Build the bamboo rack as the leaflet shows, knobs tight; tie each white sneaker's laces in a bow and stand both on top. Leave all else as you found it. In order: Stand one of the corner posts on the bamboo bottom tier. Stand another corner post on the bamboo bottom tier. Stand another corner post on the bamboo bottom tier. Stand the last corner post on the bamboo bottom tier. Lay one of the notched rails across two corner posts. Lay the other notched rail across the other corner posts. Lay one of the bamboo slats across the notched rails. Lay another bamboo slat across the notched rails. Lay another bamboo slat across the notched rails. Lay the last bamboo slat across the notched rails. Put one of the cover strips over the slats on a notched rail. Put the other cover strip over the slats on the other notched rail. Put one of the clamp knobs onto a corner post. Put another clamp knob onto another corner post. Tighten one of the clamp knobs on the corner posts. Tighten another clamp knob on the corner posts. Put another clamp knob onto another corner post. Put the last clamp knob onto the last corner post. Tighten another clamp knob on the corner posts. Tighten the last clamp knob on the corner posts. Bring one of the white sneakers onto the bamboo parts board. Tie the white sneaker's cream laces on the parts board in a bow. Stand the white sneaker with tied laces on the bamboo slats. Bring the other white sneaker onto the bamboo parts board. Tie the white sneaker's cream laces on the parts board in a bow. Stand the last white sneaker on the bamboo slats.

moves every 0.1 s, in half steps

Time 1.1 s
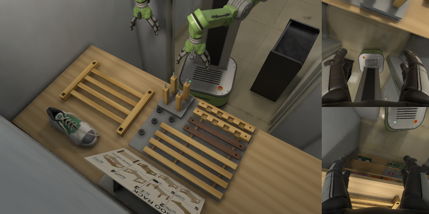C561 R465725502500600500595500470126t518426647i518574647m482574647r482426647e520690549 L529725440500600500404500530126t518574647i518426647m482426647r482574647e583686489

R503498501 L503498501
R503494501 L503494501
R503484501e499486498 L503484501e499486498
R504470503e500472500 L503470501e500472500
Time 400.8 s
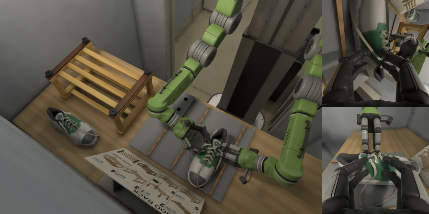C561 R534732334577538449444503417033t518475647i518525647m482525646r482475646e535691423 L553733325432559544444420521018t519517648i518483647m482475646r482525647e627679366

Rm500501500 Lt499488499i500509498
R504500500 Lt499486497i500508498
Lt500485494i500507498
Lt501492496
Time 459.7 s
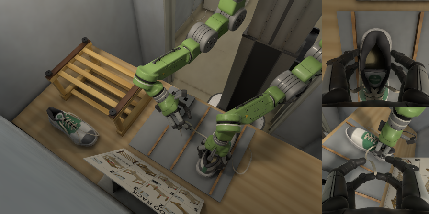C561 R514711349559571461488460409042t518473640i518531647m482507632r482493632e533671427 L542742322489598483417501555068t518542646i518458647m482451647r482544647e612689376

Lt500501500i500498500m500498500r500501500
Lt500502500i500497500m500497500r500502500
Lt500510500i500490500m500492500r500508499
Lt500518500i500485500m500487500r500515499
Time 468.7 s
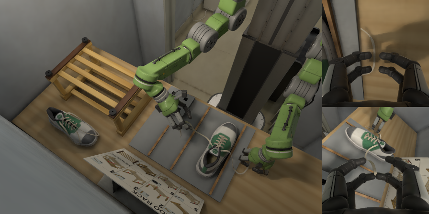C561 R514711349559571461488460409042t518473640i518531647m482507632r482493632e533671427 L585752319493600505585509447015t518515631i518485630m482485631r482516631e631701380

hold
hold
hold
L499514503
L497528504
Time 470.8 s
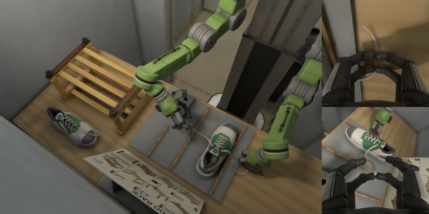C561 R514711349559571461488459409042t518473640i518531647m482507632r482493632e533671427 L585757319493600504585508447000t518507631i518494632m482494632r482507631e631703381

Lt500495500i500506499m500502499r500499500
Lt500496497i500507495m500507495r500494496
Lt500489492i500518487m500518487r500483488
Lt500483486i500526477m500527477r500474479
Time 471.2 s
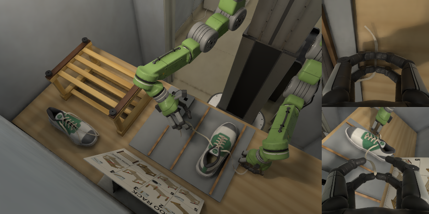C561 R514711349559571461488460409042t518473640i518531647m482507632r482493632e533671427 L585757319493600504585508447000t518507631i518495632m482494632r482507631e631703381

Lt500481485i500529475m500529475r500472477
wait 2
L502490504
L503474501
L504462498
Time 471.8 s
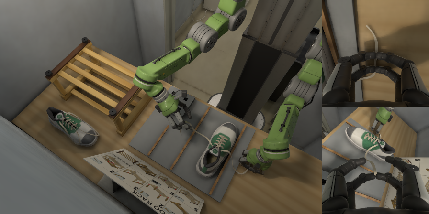C561 R514711349559571461488460409042t518473640i518531647m482507632r482493632e533671427 L585755319493600505585508448000t518507631i518495632m482495632r482506631e631702381

L504462500t500481484
L504476503
hold
hold
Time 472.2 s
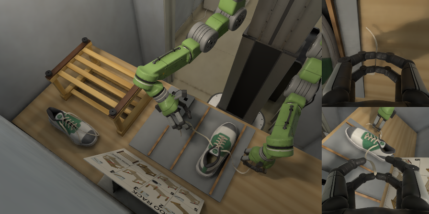C561 R514711349559571461488460409042t518473640i518531647m482507632r482493632e533671427 L585750319493600504585508448000t518507631i518495632m482495632r482506631e631701381

hold
hold
hold
hold
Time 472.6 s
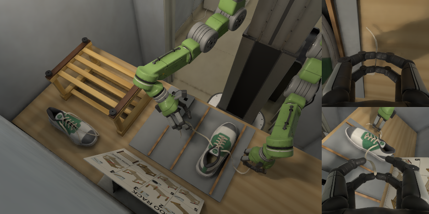C561 R514711349559571461488460409042t518473640i518531647m482507632r482493632e533671427 L585750319493600505585508448000t518507631i518495632m482495632r482506631e631701380

hold
hold
hold
hold
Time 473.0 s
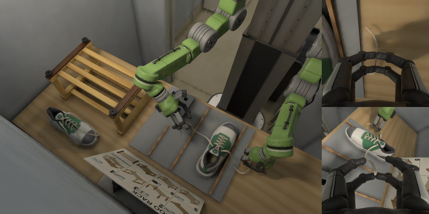C561 R514711349559571461488460409042t518473640i518531647m482507632r482493632e533671427 L585750319493600504585508448000t518507631i518495632m482495632r482506631e631701380

hold
hold
hold
hold
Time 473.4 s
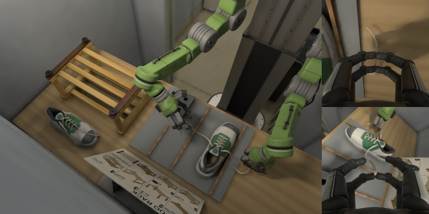C561 R514711349559571461488460409042t518473640i518531647m482507632r482493632e533671427 L585750319493600504585508448000t518507631i518495632m482495632r482506631e631701380

hold
hold
hold
hold
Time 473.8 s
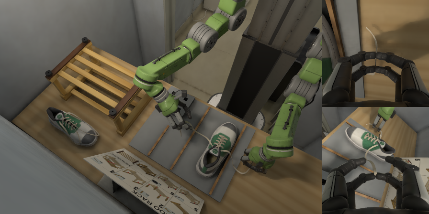C561 R514711349559571461488460409042t518473640i518531647m482507632r482493632e533671427 L585750319493600504585508448000t518507631i518495632m482495632r482506631e631701380

hold
hold
hold
hold
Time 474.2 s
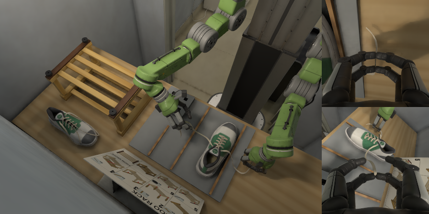C561 R514711349559571461488460409042t518473640i518531647m482507632r482493632e533671427 L585750319493600504585508448000t518507631i518495632m482495632r482506631e631701380

hold
hold
hold
hold
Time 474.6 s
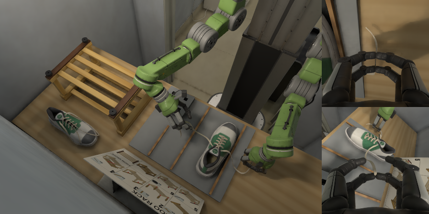C561 R514711349559571461488460409042t518473640i518531647m482507632r482493632e533671427 L585750319493600504585508448000t518507631i518495632m482495632r482506631e631701380

hold
hold
hold
hold
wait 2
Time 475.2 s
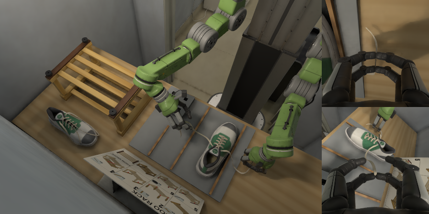C561 R514711349559571461488460409042t518473640i518531647m482507632r482493632e533671427 L585750319493600504585508448000t518507631i518495632m482495632r482506631e631701380

hold
hold
hold
hold
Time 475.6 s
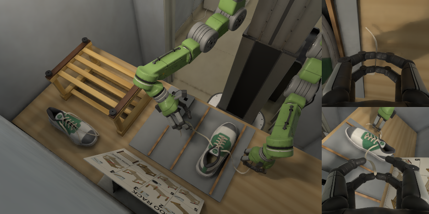C561 R514711349559571461488460409042t518473640i518531647m482507632r482493632e533671427 L585750319493600504585508448000t518507631i518495632m482495632r482506631e631701380

hold
hold
hold
hold
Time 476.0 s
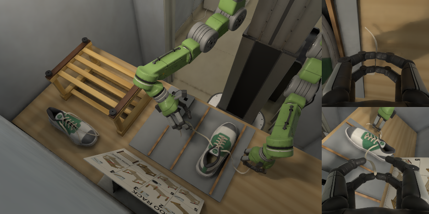C561 R514711349559571461488460409042t518473640i518531647m482507632r482493632e533671427 L585750319493600504585508448000t518507631i518495632m482495632r482506631e631701380

hold
hold
hold
hold
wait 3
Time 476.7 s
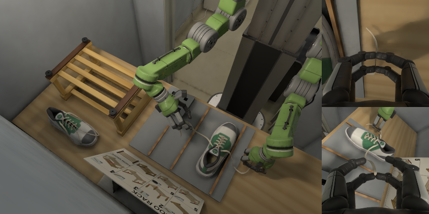C561 R514711349559571461488460409042t518473640i518531647m482507632r482493632e533671427 L585750319493600504585508448000t518507631i518495632m482495632r482506631e631701380

hold
hold
hold
hold
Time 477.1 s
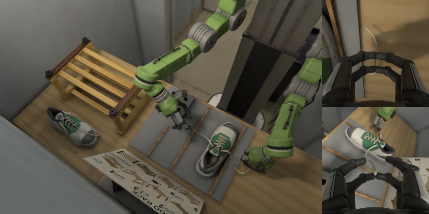C561 R514711349559571461488460409042t518473640i518531647m482507632r482493632e533671427 L585750319493600504585508448000t518507631i518495632m482495632r482506631e631701380

hold
hold
hold
Lm500526480r500475482
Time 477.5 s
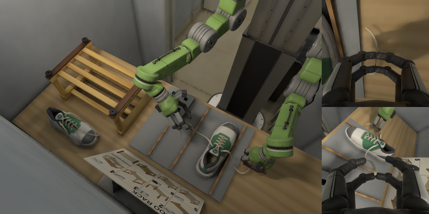C561 R514711349559571461488460409042t518473640i518531647m482507632r482493632e533671427 L585750319493600504585508448000t518507631i518495632m482495632r482506631e631701380

Lm500495505r500503505
Lm500486507r500514507
Lm500485506r500515506
Lm500486506r500516506
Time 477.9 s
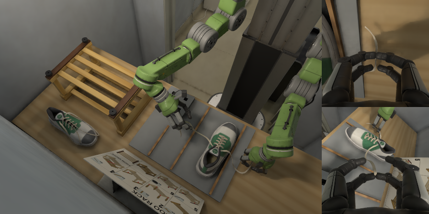C561 R514711349559571461488460409042t518473640i518531647m482507632r482493632e533671427 L585750319493600504585508448000t518507631i518495632m482488637r482513636e631701380

Lm500491504r500513504
Lm500493504r500510504
Lm500494503r500508503
Lm500495503r500506503
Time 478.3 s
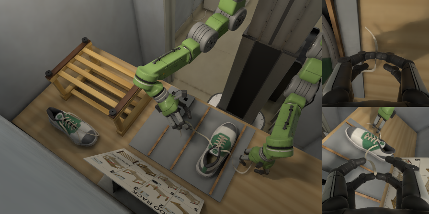C561 R514711349559571461488460409042t518473640i518531647m482507632r482493632e533671427 L585750319493600504585508448000t518507631i518495632m482475643r482529643e631701380

Lm500495503r500506503
Lm500496503r500505503
Lr500505502
hold
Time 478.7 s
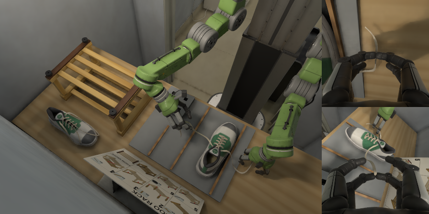C561 R514711349559571461488460409042t518473640i518531647m482507632r482493632e533671427 L585750319493600504585508448000t518507632i518495632m482469647r482536646e631701380

R503498501498498501500 L503494501502500504500
R502494495495490507500 L508476498512492514500
R501488488492482515500 L514456493524482528500
R501484484490480519500 L516446492532474535500i500529474
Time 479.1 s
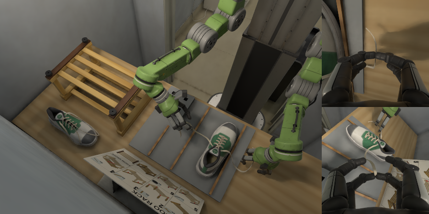C561 R514710348558573463497456410042t518473640i518531647m482507632r482493632e533671425 L586746318482598512586521454000t518505631i518495633m482469647r482538646e632698379

R502484481490478519500e495506482 L514444493537468533500
R502486483490478519500e494504480 L509448495540464525500e504472478
R501486484490478519500 L505452497543460518500
R499488485490478519500 L503458501544460516500
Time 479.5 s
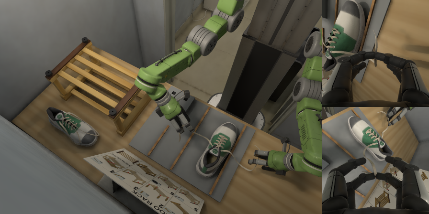C561 R514708344553578466517451415042t518473640i518531647m482507632r482493632e532671422 L587735318459586530588547487000t518504630i518495633m482469647r482538646e634692372

R499484485487478518500 L501456502544460516500
R502484486489478517500 L502458504543460514500
R502484486490478519500 L502456504543460509500
R501484484490478519500 L497456506544460502500
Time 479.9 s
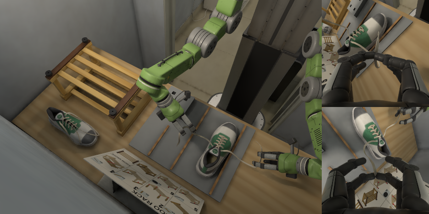C561 R514705340548582468538448423042t518473640i518531647m482507632r482493632e532670418 L587725318441570540581551528000t517504629i518495632m482469647r482538646e636684369

R501486484490478519500 L491456509545460495500
R501486484490478519500 L488454511545462490500
R501486484489478517500 L487454514545462488500
R502486483489476517500 L487454514545462488500e500476504
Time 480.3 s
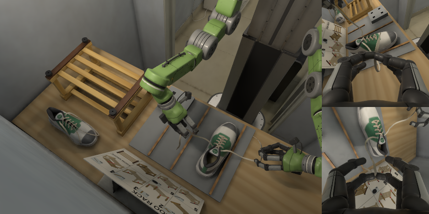C561 R513702336542586469556449435042t518473640i518531647m482507632r482493632e532670415 L585715320433560544570531564000t517504629i518495632m482469647r482538646e637676369

R504486482490476516500 L486454512545462486500e501490506
R505484479492476515500 L480452510543462482500e497498508
R506484477492476515500 L473450509541462479500
R506484477492474515500 L469448509537460476500
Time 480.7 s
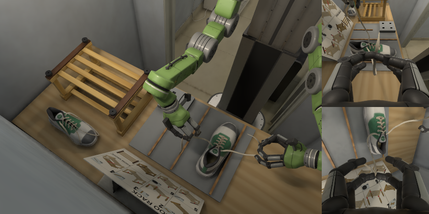C561 R514700332538588471571452448042t518473640i518531647m482507632r482493632e532669410 L581707321429556543553503585000t517504629i518495632m482469647r482538646e636674372

R506484477492474515500 L466448508536460474500
R506486477494474514500 L463448508537460472500
R508484476494474514500 L463450506537462472500
R508486476494474514500 L460454501535460473500
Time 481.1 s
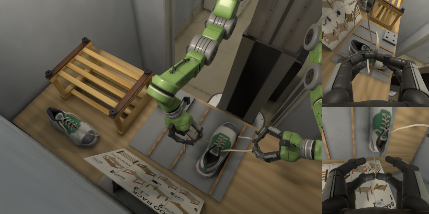C561 R515697326533591474585460467042t518473640i518531647m482507632r482493632e531666405 L572695323430561537520467592000t517504629i518495633m482469647r482538646e635672373

R508486476492474515500 L455456496534458474500
R506486477492474515500 L450458494531456473500
R507484478494476514500 L449460493531456473500
R507486478494476514500 L451462492529458474500
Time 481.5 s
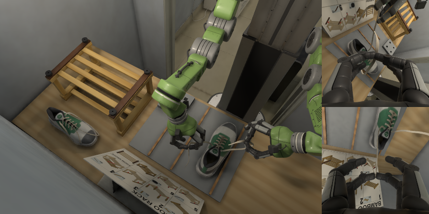C561 R516694320528593476594468486042t518473640i518531647m482507632r482493632e532664399 L562686321433567531484445582000t517504629i518495633m482469647r482538646e630669370

R506488481495478512500 L455466492525464478500
R503490489495486507500 L473478496516478487500
R502494499497496504500
R504498503 L502498504500498500500
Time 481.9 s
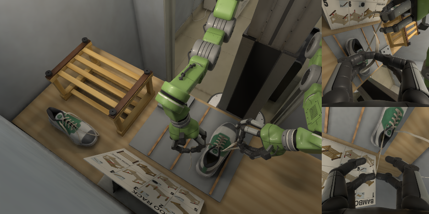C561 R516693317525594476596474497042t518473640i518531647m482507632r482493632e532663397 L556682320435571529464439570000t517504629i518494633m482469647r482538646e627666367

L502498504
hold
hold
hold
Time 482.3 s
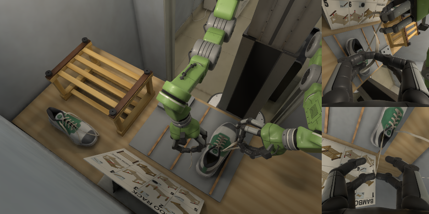C561 R517692317524594476597474497042t518473640i518531647m482507632r482493632e532663397 L556682320435571528464439571000t517504629i518494633m482469647r482538646e627666367

R499500503
R497500504
hold
hold
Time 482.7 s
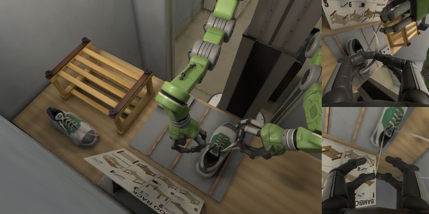C561 R516693317524594476597474497042t518473640i518531647m482507632r482493632e532663397 L556682320435571528464439571000t517504629i518494633m482469647r482538646e627667367

hold
hold
hold
hold
